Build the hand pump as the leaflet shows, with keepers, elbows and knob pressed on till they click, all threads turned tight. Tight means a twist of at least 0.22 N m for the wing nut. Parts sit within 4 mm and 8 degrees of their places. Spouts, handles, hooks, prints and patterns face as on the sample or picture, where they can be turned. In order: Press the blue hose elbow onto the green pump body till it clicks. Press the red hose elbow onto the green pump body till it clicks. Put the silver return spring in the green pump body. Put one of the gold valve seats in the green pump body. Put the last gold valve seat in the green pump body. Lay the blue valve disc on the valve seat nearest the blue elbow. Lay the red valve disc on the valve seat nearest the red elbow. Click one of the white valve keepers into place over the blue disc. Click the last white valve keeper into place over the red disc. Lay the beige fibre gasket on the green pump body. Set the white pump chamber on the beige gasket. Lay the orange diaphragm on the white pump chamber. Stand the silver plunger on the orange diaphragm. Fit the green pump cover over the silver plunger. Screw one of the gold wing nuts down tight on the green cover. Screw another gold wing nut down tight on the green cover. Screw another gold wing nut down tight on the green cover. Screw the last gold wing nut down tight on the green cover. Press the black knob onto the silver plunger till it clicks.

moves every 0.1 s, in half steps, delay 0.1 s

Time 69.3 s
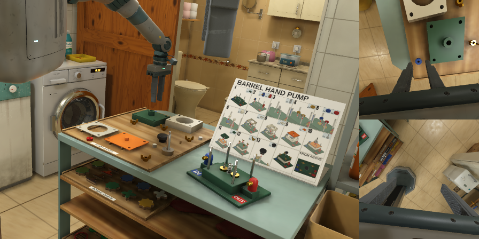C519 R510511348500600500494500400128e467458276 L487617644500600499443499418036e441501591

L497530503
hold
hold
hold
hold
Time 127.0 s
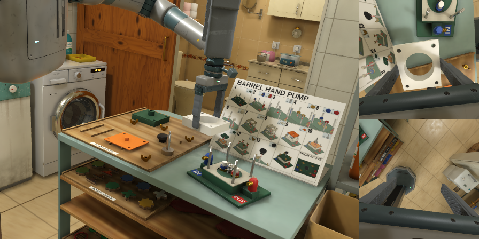C519 R510511348500600500494500400128e467457276 L537599535500600500432500427109e472503582

L552456360500512500500e610498432
L552456362498512500500e607500426
L548462367498512500500e602500422
L544474377498512498500
L533502401500510498500
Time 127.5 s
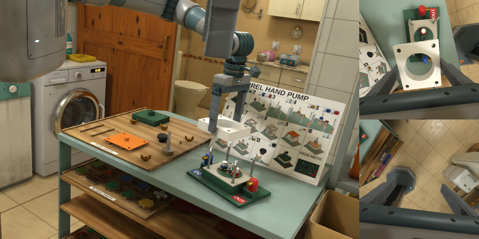C519 R510511348500600500494500400128e467457276 L548591505499600500425500433109e494503568

L523528427
L514544458500504500500
L506542481498502500500
L501526494
hold
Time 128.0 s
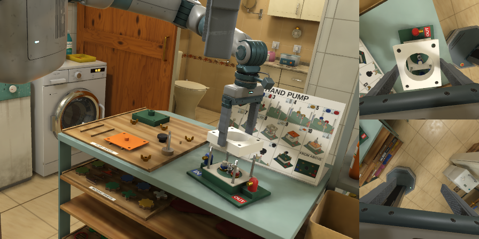C519 R510511348500600500494500400128e467457276 L554596490500600500422500437109e505507557

hold
hold
hold
L498502500
L498508500
L498516502
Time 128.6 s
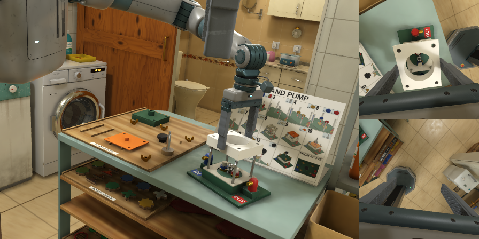C519 R510511348500600500494500400128e467457276 L554598490500600500422500437109e505508557

L498518502
L498526502
L496532499
L496540499
L498540500
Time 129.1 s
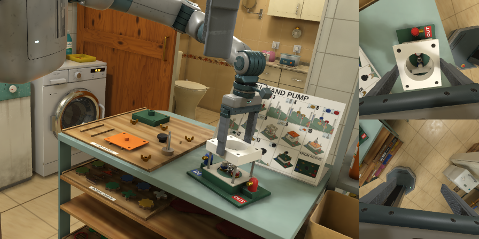C519 R510511348500600500494500400128e467457276 L554603490500600500422500437109e505511556

L498542500
L498542500
L496542499e507518485
L498538502
L498530502
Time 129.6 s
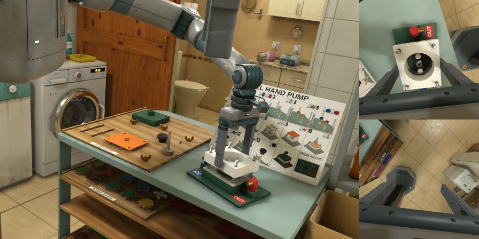C519 R510511348500600500494500400128e467457276 L554613490500600500422500437109e505516554

L498520500
L498510500
hold
hold
hold
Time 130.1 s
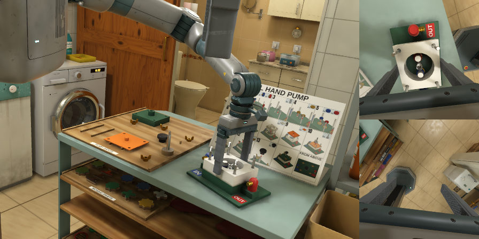C519 R510511348500600500494500400128e467457276 L554618490500600500422500437109e506518553

hold
hold
L496498501
hold
hold
L498498502500500500511
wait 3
L498490500
L498476500
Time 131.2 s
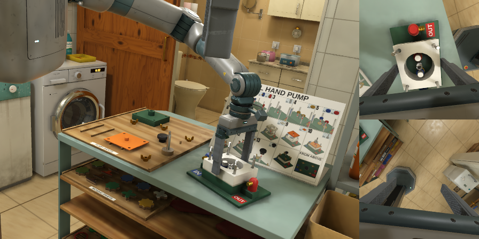C519 R510511348500600500494500400128e467457276 L554618490500600500422500437120e506518553

L496448501
L495418503
L484394509500498500503
L467386521500496500500
L438404537500494500500
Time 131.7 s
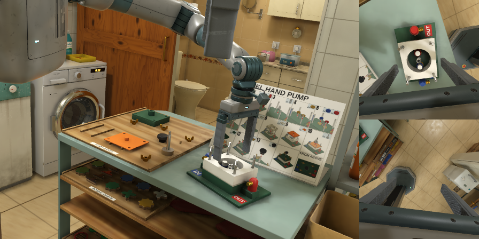C519 R510511348500600500494500400128e467457276 L552604491500600500423500437123e505513556

L411438558502492500500e436462567
L390478571502490502500e417476576
L378510579500490502500e403490576
L375530582500488502500e393500574
L371540582500488502500e388500569
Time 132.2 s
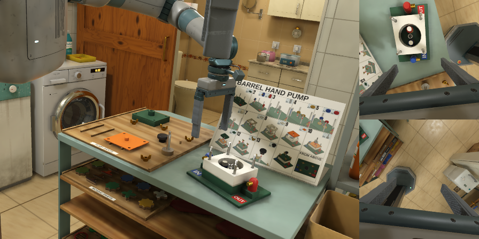C519 R510511348500600500494500400128e467457276 L533595504500600500427500432123e490505571

L373542582500488500500
L371542580500490500500
L371542580500490500500
L371542580500488502500
L373542582500488502500
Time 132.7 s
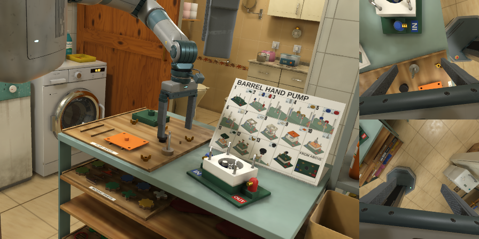C519 R510511348500600500494500400128e467457276 L506605522501600500432500426123e464504585

L373542582500488502500
L373540580502490500500
L373540580502488500500
L381538574500490500500
L395538566500490500500
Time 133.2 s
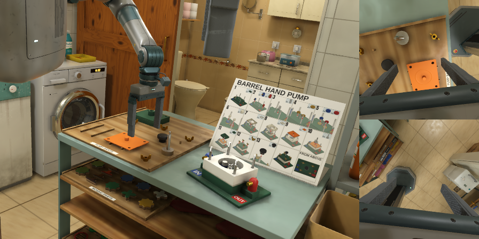C519 R510511348500600500494500400128e467457276 L480614539500600500439500421123e438498592

L419536551
L450536532500496500500
L476530515
L491518504
hold
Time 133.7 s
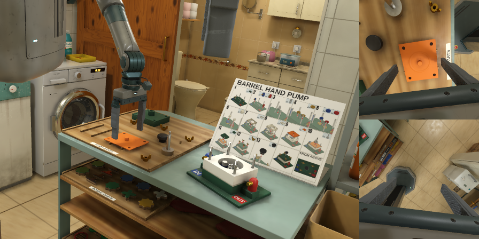C519 R510511348500600500494500400128e467457276 L466622548500600500442500418123e427493593

hold
hold
hold
hold
hold
L500500498
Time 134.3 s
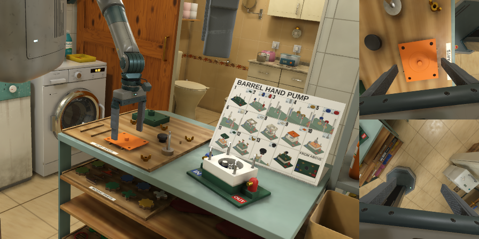C519 R510511348500600500494500400128e467457276 L466622548500600500442500418123e428493593

hold
hold
hold
L495510497
L493524496
L495534497
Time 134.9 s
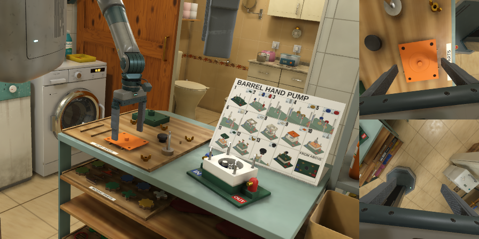C519 R510511348500600500494500400128e467457276 L466623548500600500442500418123e428494593

L496532499
L498522500
L498510500500500500482
hold
hold
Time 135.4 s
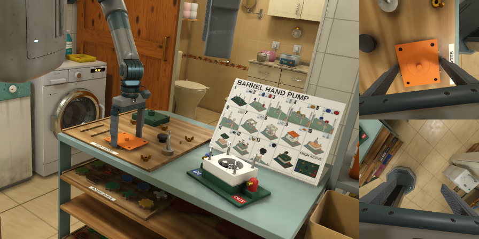C519 R510511348500600500494500400128e467457276 L466629548500600500442500418114e433497592

hold
L498494498
L498482498500500500495
L500460498
L508426494e452470504
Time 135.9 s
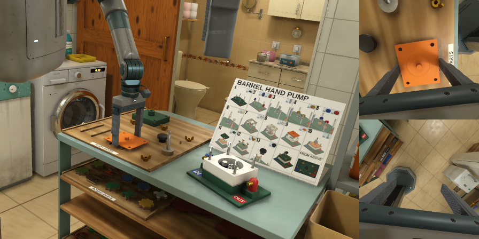C519 R510511348500600500494500400128e467457276 L466627547500600500442500418109e432497592

L520396486500502500500e440466503
L544382467500504500500
L573386449500508500500
L602414431500510500500
L623442419500512500500
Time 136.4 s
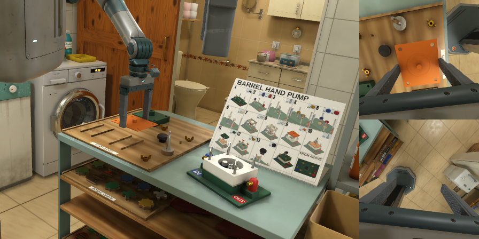C519 R510511348500600500494500400128e467457276 L474606542500600500440500420109e424491593

L635464412500512500500
L637476410500512500500
L637480410500512498500e662546463
L635482410500512498500e663536451
L635482410500512498500
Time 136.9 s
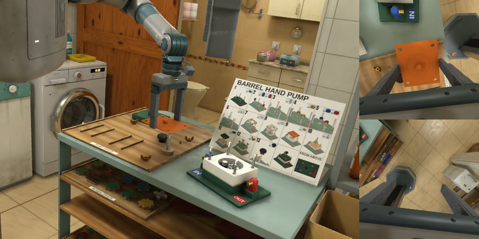C519 R511511348500600500494500400128e467457276 L503600524499600500433499426109e452502589

L635482410500512498500
L638482408500512498500
L638482408500512498500
L635482410500514500500e629512412
L630484415500512498500e620508406
